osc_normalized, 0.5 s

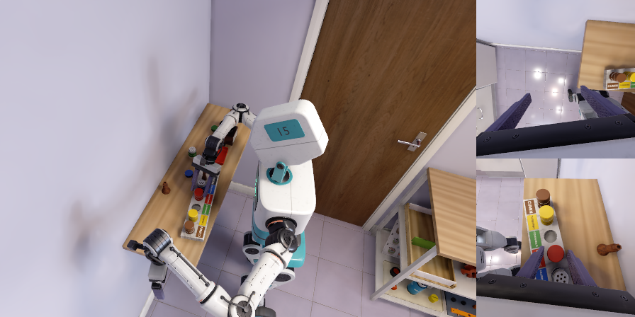R 398 -99 79, 19 41 -89, 91 -41 0, 59. L 441 370 235, 0 0 -100, 0 -100 0, 128. Base. Camera 258 752 1335, -2 -65 -76, -99 -7 9

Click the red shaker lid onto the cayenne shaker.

[0.019, 0.044, 0.143, 0.000, 0.000, 0.000, 0.69, 0.000, 0.000, 0.000, 0.000, 0.000, 0.000, -1.00, 0.000, 0.000, 0.000]
